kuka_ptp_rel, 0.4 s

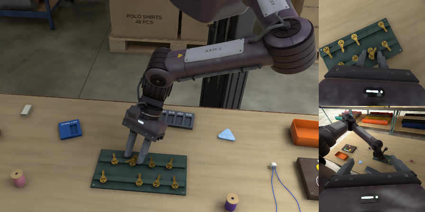R joints 82 40 -42 138 -64 8 -64, 316 72 437, 13 87 -48, 99 -15 -1, 110. L joints 79 65 -106 114 -54 -42 -27, 483 313 30, 45 20 -87, 40 -91 0, 32. Torso joints 727. Camera 731 848 721, -39 -65 -65, -86 51 2

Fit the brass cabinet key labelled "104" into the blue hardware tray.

L: PTP_REL {A1 -0.07, A2 0.24, A3 -0.06, A4 0.18, A5 0.45, A6 -0.14, A7 -0.25}
L: GRIP(15.4)
